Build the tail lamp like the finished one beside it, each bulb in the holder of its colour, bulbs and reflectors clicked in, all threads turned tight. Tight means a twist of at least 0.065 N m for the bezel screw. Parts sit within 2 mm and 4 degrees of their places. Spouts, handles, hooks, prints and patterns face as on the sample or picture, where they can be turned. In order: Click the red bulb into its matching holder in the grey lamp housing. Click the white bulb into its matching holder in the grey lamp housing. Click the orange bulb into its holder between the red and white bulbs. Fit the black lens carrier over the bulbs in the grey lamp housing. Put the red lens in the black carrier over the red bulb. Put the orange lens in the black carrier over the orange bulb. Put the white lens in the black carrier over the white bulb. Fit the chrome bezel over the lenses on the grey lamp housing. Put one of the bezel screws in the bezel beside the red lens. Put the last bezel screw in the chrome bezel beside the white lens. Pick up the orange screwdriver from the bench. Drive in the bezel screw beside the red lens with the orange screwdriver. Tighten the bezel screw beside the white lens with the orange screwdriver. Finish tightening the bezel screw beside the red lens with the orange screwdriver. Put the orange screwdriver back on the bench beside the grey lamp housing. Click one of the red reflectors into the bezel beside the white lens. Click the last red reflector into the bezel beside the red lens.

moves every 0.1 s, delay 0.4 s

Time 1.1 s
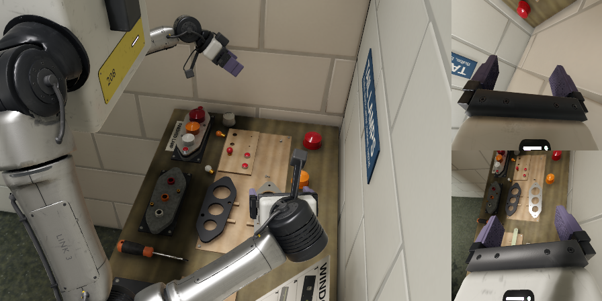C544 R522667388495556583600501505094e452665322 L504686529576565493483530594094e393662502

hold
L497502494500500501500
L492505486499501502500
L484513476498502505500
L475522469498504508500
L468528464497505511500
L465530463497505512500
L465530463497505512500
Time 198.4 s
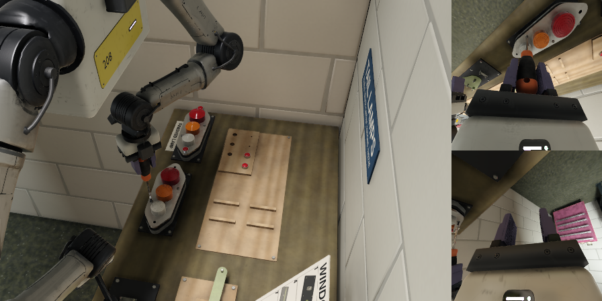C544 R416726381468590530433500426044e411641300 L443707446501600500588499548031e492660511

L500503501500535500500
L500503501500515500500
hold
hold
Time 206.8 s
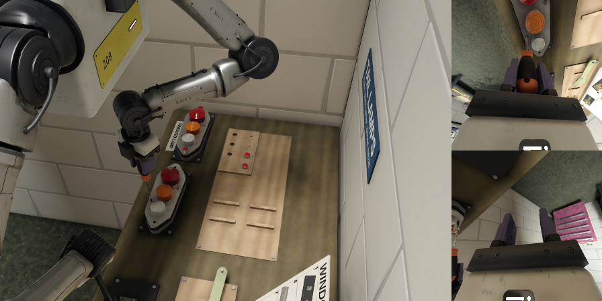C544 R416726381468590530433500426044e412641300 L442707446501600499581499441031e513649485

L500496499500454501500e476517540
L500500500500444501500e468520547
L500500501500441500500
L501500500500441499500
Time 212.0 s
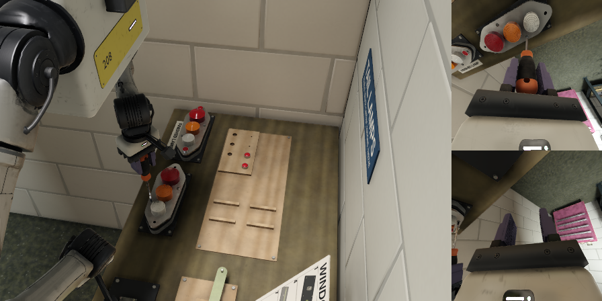C544 R416726381468590530433500426044e411641300 L442707447500600501421501439031e418660524

hold
L499500500
hold
hold
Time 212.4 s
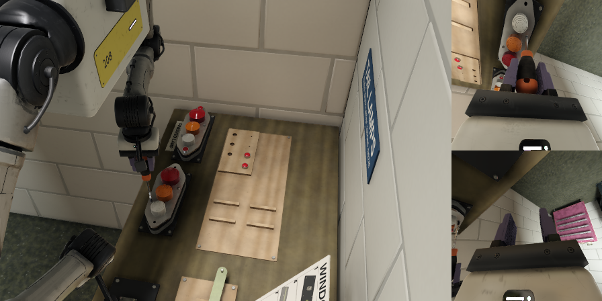C544 R416726381468590530433500426044e412641300 L443707447499600501400500494031e436663527

hold
L500501500
L500502500500504500500
L500502499500521500500
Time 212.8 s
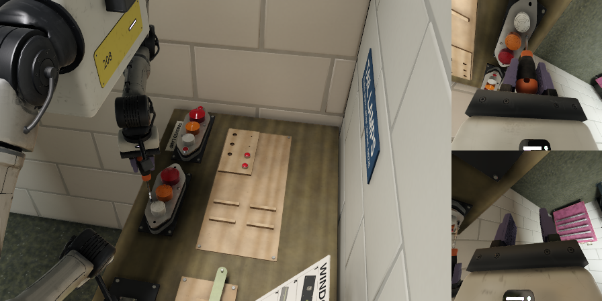C544 R416726381468590530433500426044e412641300 L443707447500600501401500484031e433663527

L500502499500541501500
L501502500499552501500
L500502500499555501500
L499502499499556501500
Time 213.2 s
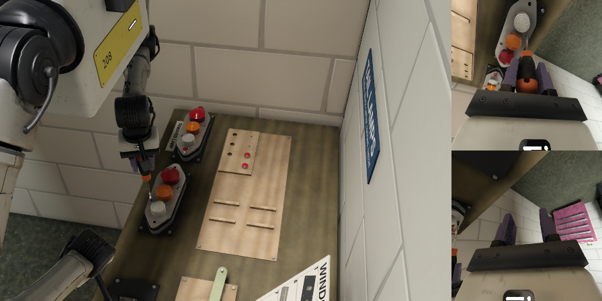C544 R416726381468590530433500426044e412641300 L442707447500600501401500488031e434663527

L499502499500554501500
L499502499499542501500
L499502500499529501500
L499502500499522501500
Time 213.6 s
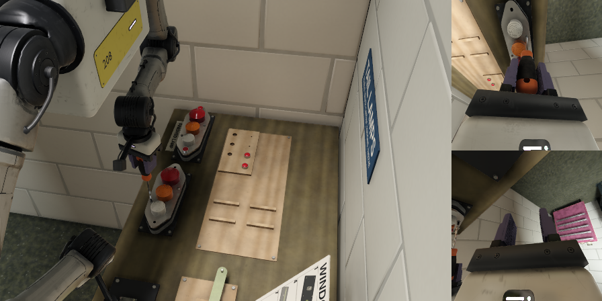C544 R416726381468590530433500426044e412641300 L443707446500600502422499563031e453665527

L499502500500520501500
L500500500500499500500
hold
hold
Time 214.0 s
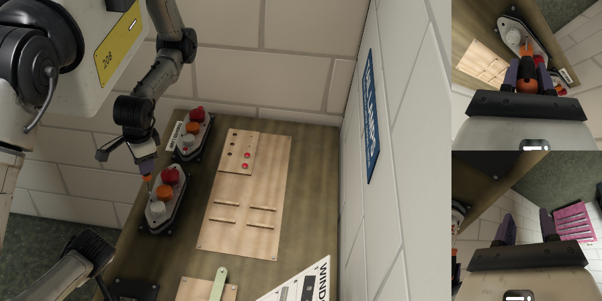C544 R416726381468590530433500426044e412641300 L443707446500600501455499589031e461665525

hold
hold
L500501500
L500502500500504500500
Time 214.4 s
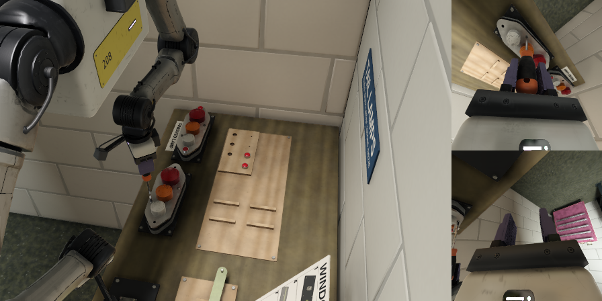C544 R416726381467590530433500426044e412641300 L443707446500600501457499590031e462665525

L500502499500521500500
L500502499500539500500
L500502499500550501500
L499502500500553501500
L499502500500554501500
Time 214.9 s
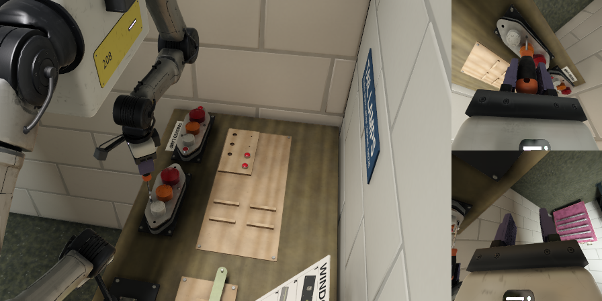C544 R416726381468590530433500426044e412641300 L443707446500600501461499592031e465664524

L499502500500551501500
L499502500500534501500
hold
L499502501
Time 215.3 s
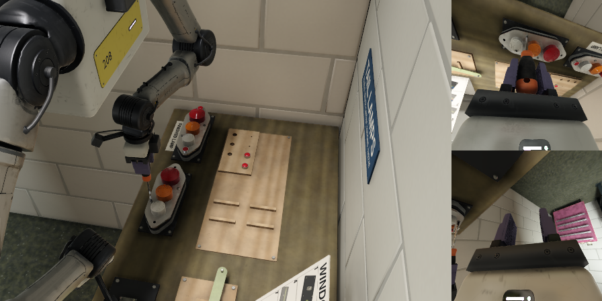C544 R416726381468590530433500426044e412641300 L443707446500600502518498598031e476664520

hold
hold
L499501501500499500500
L499499501500496500500
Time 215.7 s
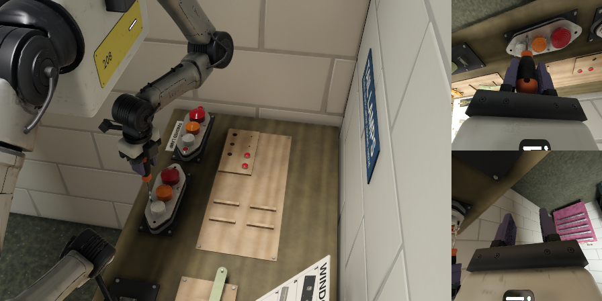C544 R416726381468590530433500426044e412641300 L443707446500600501560499580031e485662515

L499496500
L500494500
hold
hold
hold
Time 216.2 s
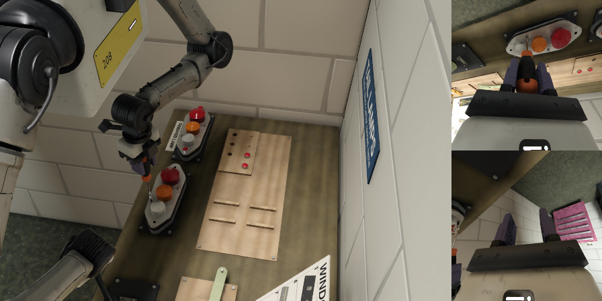C544 R416726381468590530433500426044e412641300 L443707446500600501557499582031e485662516

L500490500
L501480501
L509474506
L520476513
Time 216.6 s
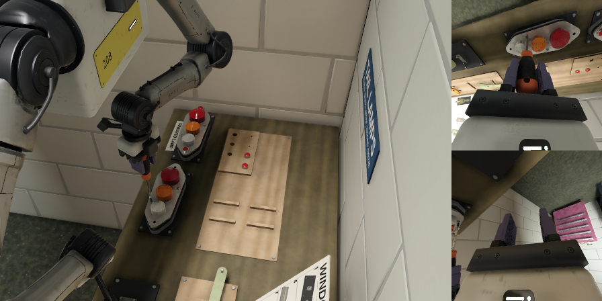C544 R416726381468590530433500426044e412641300 L443705446500600501557499582031e485662515

L533485522499500500500
L539496526
L534509524
L524517516
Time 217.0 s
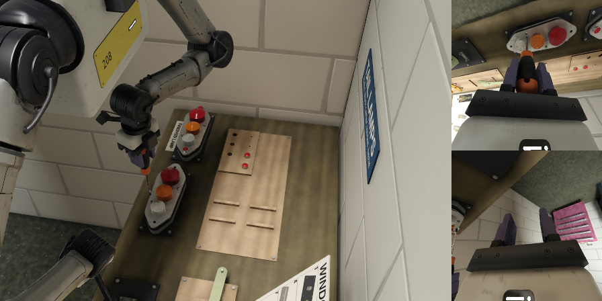C544 R416726380468590530433500426044e412641300 L444699447500600501557499582031e486661516

L512521508
L505518503
L500511500
hold
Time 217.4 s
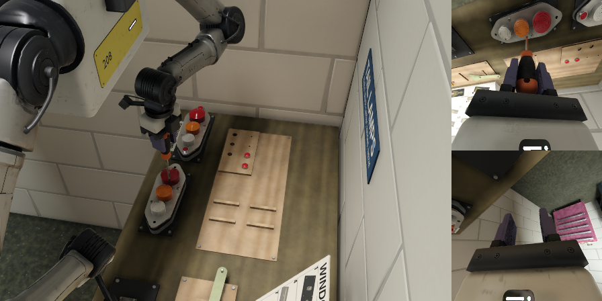C544 R416726381468590530433500426044e412641300 L459698457500600500557500582031e495649531

hold
hold
hold
L500500500500479500500
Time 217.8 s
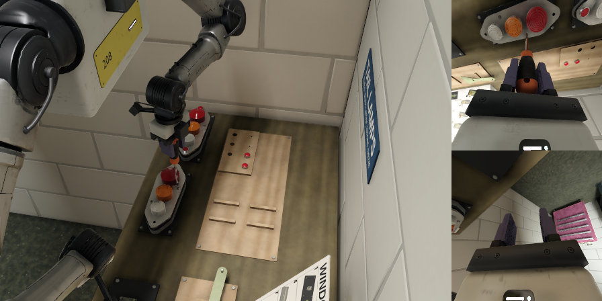C544 R416726381468590530433500426044e412641300 L461704458500600500557500582031e494648532

L500500501500458500500
L499500502500447500500
L500500501500446499500
L501500500500446499500
L500500501500446500500
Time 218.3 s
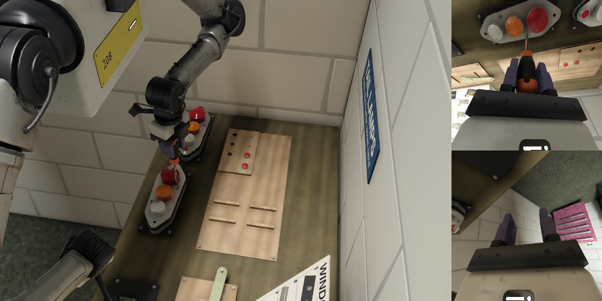C544 R416726380468590530433500426044e412641300 L461704458500600500541500591031e490650534

L499500501500446500500
L499500501500446500500
L499500500500446500500
L499500501500446500500
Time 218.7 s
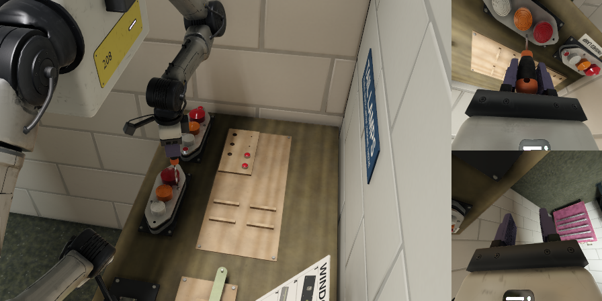C544 R416726381468590530433500426044e412641300 L461704459500600500476500597031e480652538

L499500500500446499500
L499500499500446499500
L499500499500446500500
L499500500500446500500
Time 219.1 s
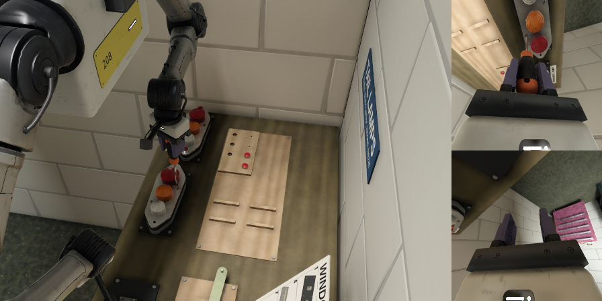C544 R416726381467590530433500426044e412641300 L460704459500600500415500553031e466655540

L499500500500446500500
L499500499500446500500
L500500499500446500500
L500500499500446499500
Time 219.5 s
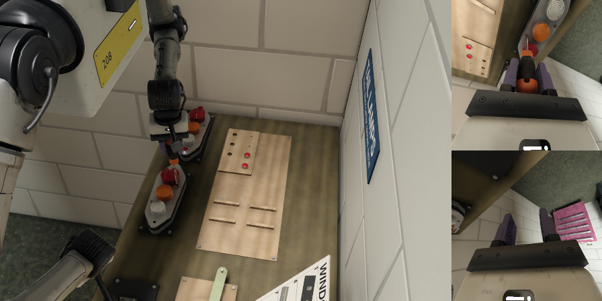C544 R416726381468590530433500426044e412641300 L460704459500600501405500470031e447658539

L500500499500446499500
L499500499500446500500e456499477
L500500499500446500500
L501499499500447500500
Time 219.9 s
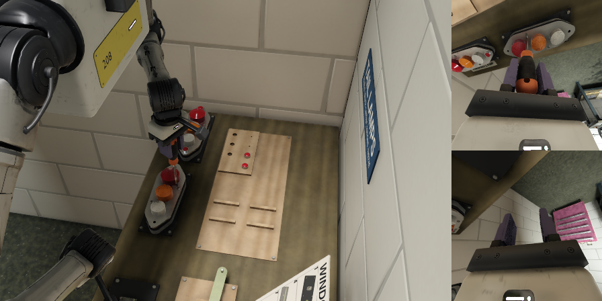C544 R416726381467590530433500426044e412641300 L460704459499600501444500417031e433658536

L501499499500446499500
L500500499500450499500e459492462
L500500499500468500500
L501499499500487500500
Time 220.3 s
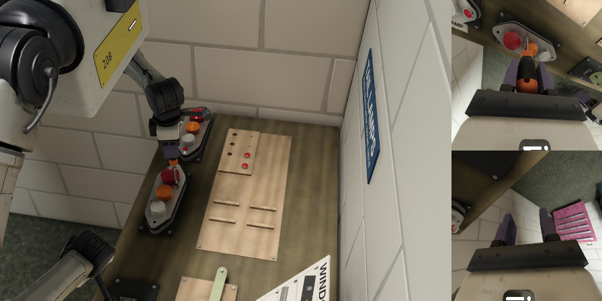C544 R416726381468590530433500426044e412641300 L460705458499600500527501404031e410657523

L501499500
hold
L500500500
L502502500
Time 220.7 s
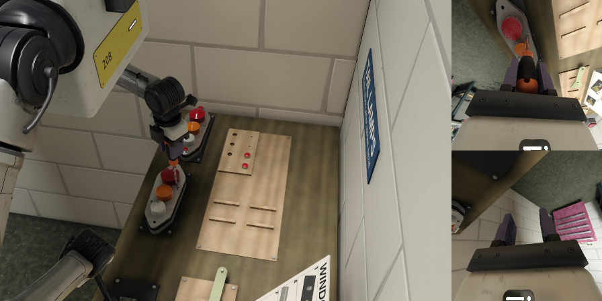C544 R416726380467590530433500426044e412641300 L460705458499600500574501433031e399655512

L502505500
L502507500
L500507500500504500500
L500504500500523500500
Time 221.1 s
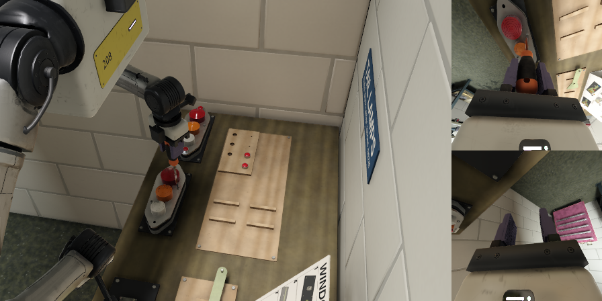C544 R416726381468590530433500426044e412641300 L460705458500600500575501434031e399655512

L500503500499542499500e534506536
L500503501499541500500
L500503501500529500500
L500500499500493499500
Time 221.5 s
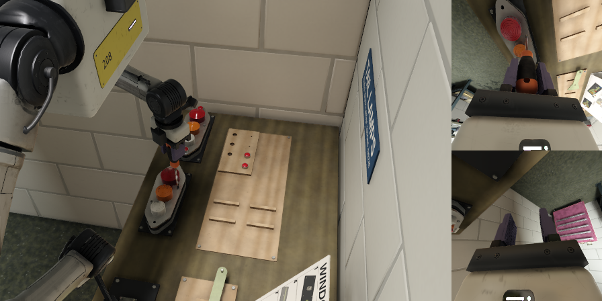C544 R416726381468590530433500426044e412641300 L460707458499600501574501433031e400656512

hold
hold
L500500500500500500500
hold
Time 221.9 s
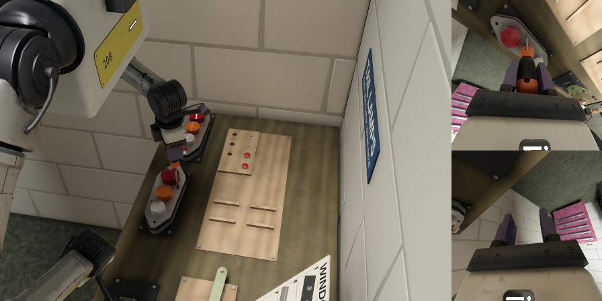C544 R416726381468590530433500426044e411641300 L460707458499600501534501406031e410658522

hold
L500501500
L500502500500507500500
L500502500500527500500
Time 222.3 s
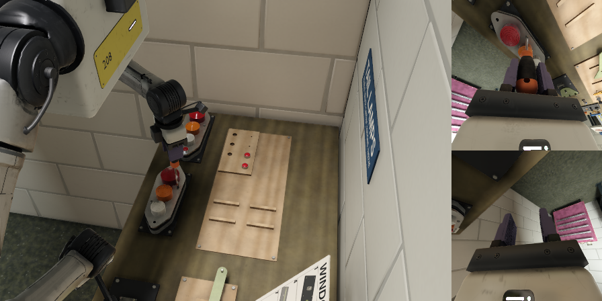C544 R416726381468590530433500426044e412641300 L460707458499600500547501412031e407657520

L500502500499547500500e543504531
L500502501499557500500
L500502501499560500500
L500502500499560500500
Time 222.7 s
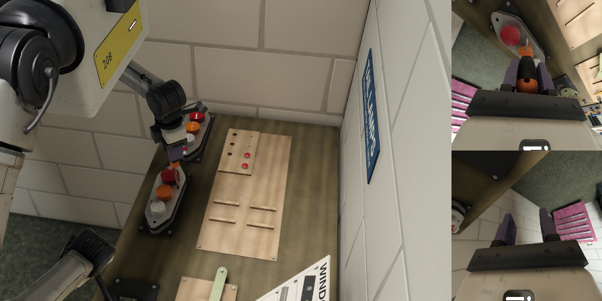C544 R416726381468590530433500426044e412641300 L460707458499600501541501409031e411658522

L500502500499556500500
L500502500500543500500
L499502500500530500500
L499502500499524500500
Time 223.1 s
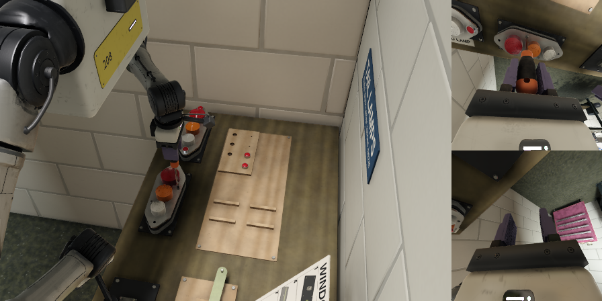C544 R416726381468590530433500426044e412641300 L460707459499600501468500405031e430659534

L500500500500495500500
hold
hold
hold
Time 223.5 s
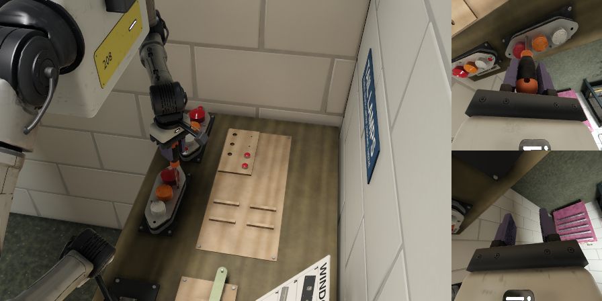C544 R416726381468590530433500426044e412641300 L460707459499600501425500434031e441658537

hold
L500499500500497500500
L500499500500494500500
L500497500500495500500
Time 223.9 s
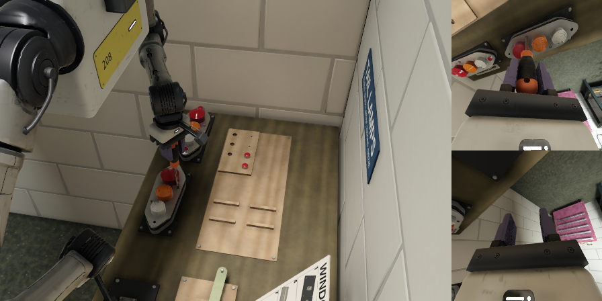C544 R416726380468590530433500426044e411641300 L460707459499600501431500428031e438659536

L500495500500497500500
L500494500
hold
hold
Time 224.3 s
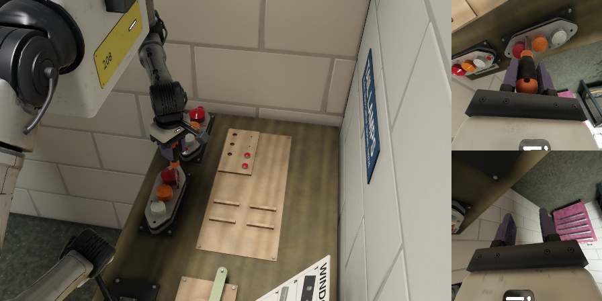C544 R416726381468590530433500426044e412641300 L460707459499600501433500425031e437659536

L500496500500500500500
L500497500500502500500
L500496500
L500497500
hold
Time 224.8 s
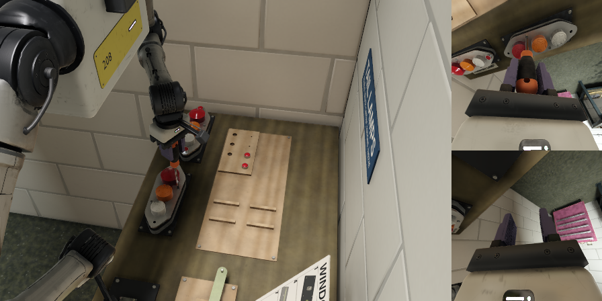C544 R416726380468590530433500426044e412641300 L460707459499600501434500425031e437659536

hold
hold
L500489500
L500478500500501500500
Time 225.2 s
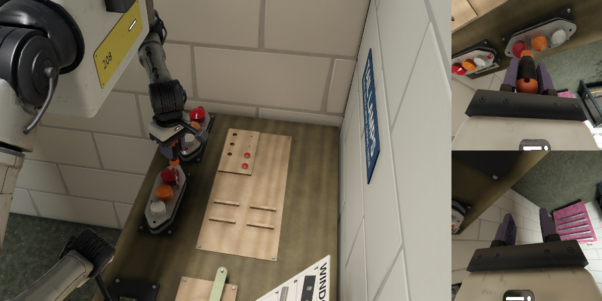C544 R416726381468590530433500426044e412641300 L460705459499600501433500426031e437659536

L501472498499504500500
L502475495499509499500
L504485492498514498500
L504495490497517497500
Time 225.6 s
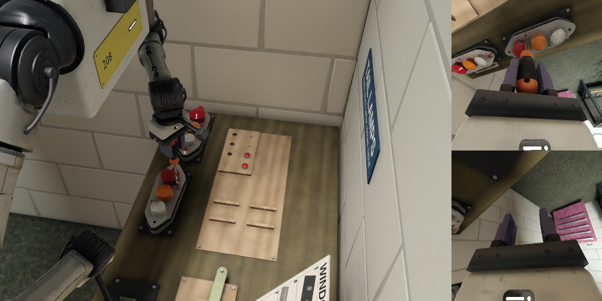C544 R416726381468590530433500426044e412641300 L460701459499600501432500426031e437659536

L505501490497518497500
L505501490497519497500
L505501489497519497500
L505501489497519496500
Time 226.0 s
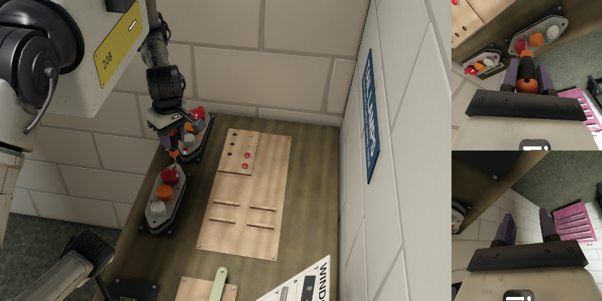C544 R416726380468590530433500426044e412641300 L461694456501600498423500437031e440660535

L505501489498519496500
L504501490498519496500
L505501490498519496500
L505501490498519495500
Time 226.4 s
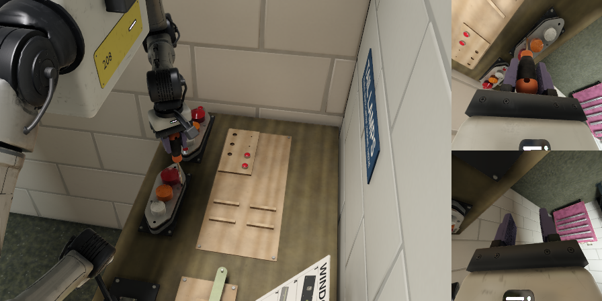C544 R416726381468590530433500426044e412641300 L464695452505600493409501459031e447661535

L505500489498518495500
L504500489498518495500
L505501489498519494500
L505501490498519494500
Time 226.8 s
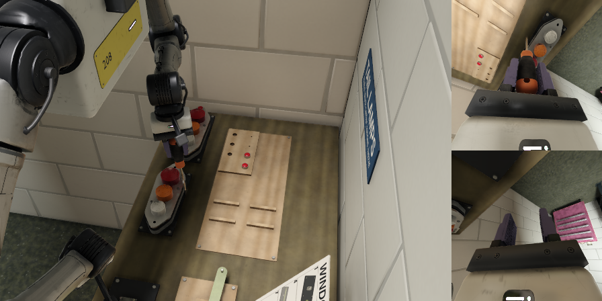C544 R416726381468590530433500426044e412641300 L465696448508599489401507485031e453661534

L505500490499518494500
L504500490499518494500
L505501489499518494500e519500493
L505501489500518493500e520499493
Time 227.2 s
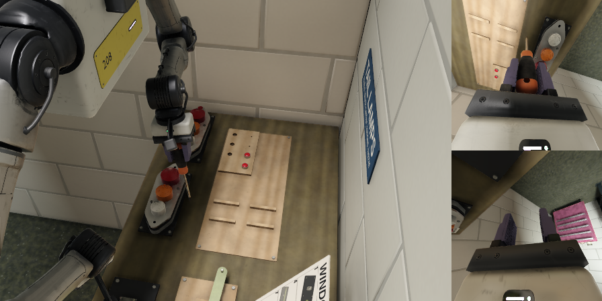C544 R416726381468590530433500426044e412641300 L468696443513598483402516515031e462662532

L505500489500518493500e518499493
L504500489500519493500
L505501490500518493500
R502500501 L505501490500518492500
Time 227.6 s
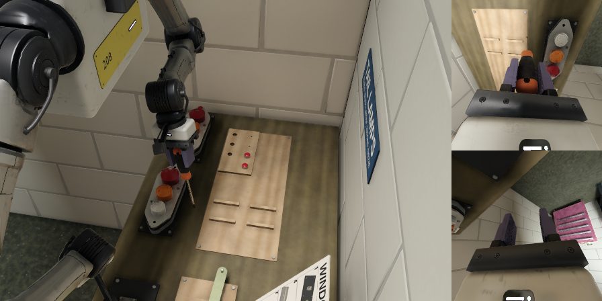C544 R416726381468590530433500426044e412641300 L469697439516596479410523536031e467662530

R509497503500499502500 L505500489500518492500
R518494506501499505500 L504500489500518492500
R531490510502498509500 L505500490501517492500
R539488514502497512500 L505501490501517492500
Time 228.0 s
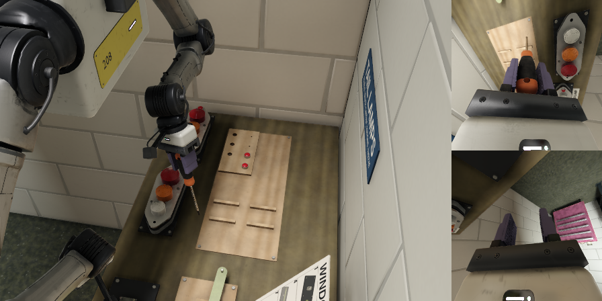C544 R416726381468590530433500426044e412641300 L472697435520595475425531558031e474661527

R545486516502496513500 L506500490501517492500
R546485516502496513500 L505500490501518491500
R547484516502496514500 L505500489501517491500
R547484516502497514500 L505501489501517491500
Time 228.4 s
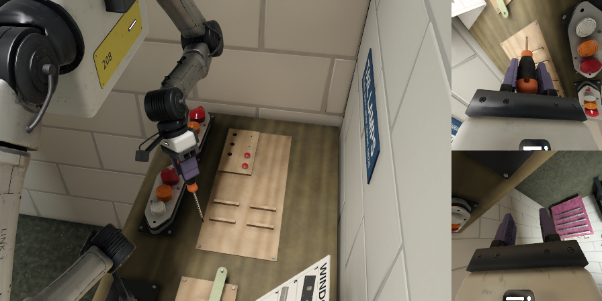C544 R424723384459586530435495424044e417643302 L473697430524592470446538575031e480661524

R548484516502497514500 L505501489501517491500
R547485515502497513500 L504500490502517490500
R547485516502496513500 L504500490502516490500
R547484516502496514500 L505500490502516490500
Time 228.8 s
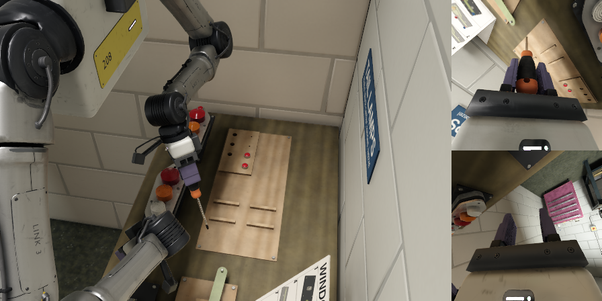C544 R443717390442576530441485421044e433650308 L475698426527590465471542586031e486660521

R548484516503496514500 L505500489502516490500
R548484516502497514500 L505500489502516489500
R547484516502497513500e544497534 L504501490502516490500
R546484516502497513500e550488533 L504501491502514490500
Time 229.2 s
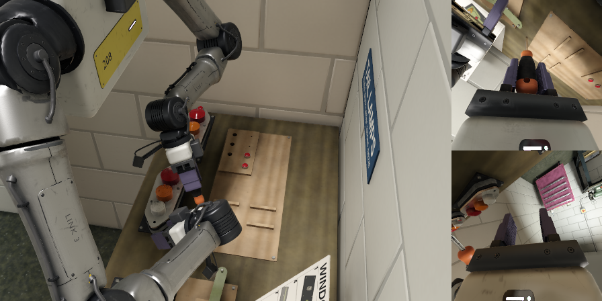C544 R465709398425560528449476417044e454655322 L478698421531586460501541591031e493658516

R544485515502497513500e551482532 L503500493502511493500
R538487514502497512500e547481532 L502500495502507495500
R518494512501498508500e529487522 L501500498501504497500
R499501509e510495510
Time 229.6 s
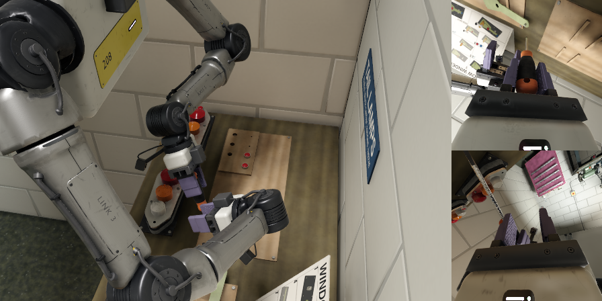C544 R484703405414543526459470414044e473654336 L480699417534583456527536589031e499656511

R492504504500499501500e499500502
hold
hold
hold
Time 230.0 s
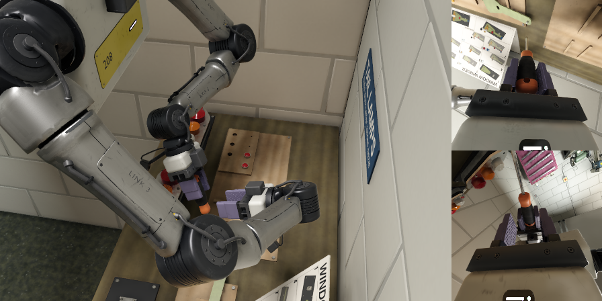C544 R494699409408532524465466412044e485649345 L480699416535582455535533588031e500656509

L500499500
hold
hold
hold
